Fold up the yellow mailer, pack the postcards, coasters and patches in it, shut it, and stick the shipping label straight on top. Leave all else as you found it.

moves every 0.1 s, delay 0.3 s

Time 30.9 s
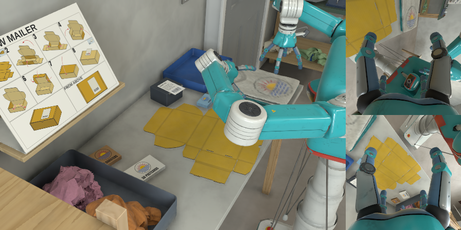C536 R604672574500600501459501409126t500427623i572500623m500572623r428500623e619639641 L560676553553557562460452578126t500573623i573500623m500427623r427500623e550650450

Re501499501 L504507532491472456500e497515510
L498515529488471455500e497515509
L493523525484470455500
L490529521482470457500
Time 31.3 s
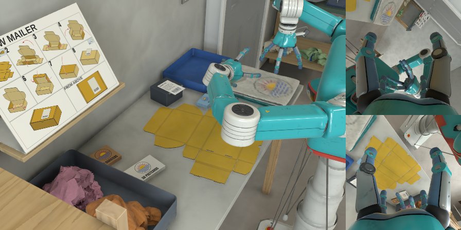C536 R604672574500600501459501409126t500427623i572500623m500572623r428500623e619638641 L565675570551525582415497553126t500573623i573500623m500427623r427500623e548655455

L488530517483470461500
L485521514484470466500
L484513510484471471500e499496514
Re499503500 L486513505484472475500e499493513
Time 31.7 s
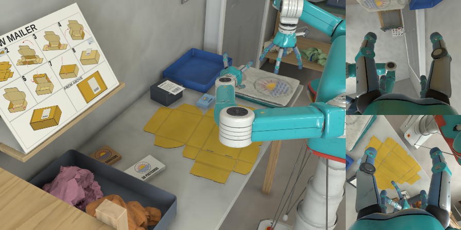C536 R604672574500600501459501409126t500427623i572500623m500572623r428500623e619638641 L561686581524519595423563507126t500573623i573500623m500427623r427500623e547660460

L490517499482473478500e499492514
L494521492481474480500
L499521486480476482500
L503524480479477483500
